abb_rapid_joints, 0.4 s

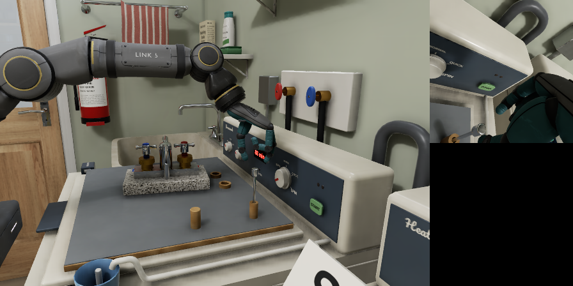R joints -1 51 -10 42 -15 58 39, 685 -78 152, 0 0 -100, 79 -61 0, 20, tips 13 17 104, 13 61 105, 6 36 62. Torso joints 579. Base. Camera 414 -615 335, 31 92 -25, 95 -32 0
MoveAbsJ [-1.3,50.7,-9.6,41.9,-15.1,57.6,39.2], vmax, fine, tool0;
g_MoveTo 19.6;
Set_thumb [13.0,16.6,104.4];
Set_index [12.8,61.4,105.1];
Set_middle [5.6,36.1,62.5];
Set_torso [578.8];
Set_base [0.0,0.0,0.0];

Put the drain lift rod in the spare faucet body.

MoveAbsJ [-2.0,50.0,-10.2,46.8,-15.7,53.7,40.8], vmax, fine, tool0;
g_MoveTo 19.9;
Set_thumb [13.0,16.7,104.4];
Set_index [12.8,62.1,105.1];
Set_middle [5.6,36.1,62.6];
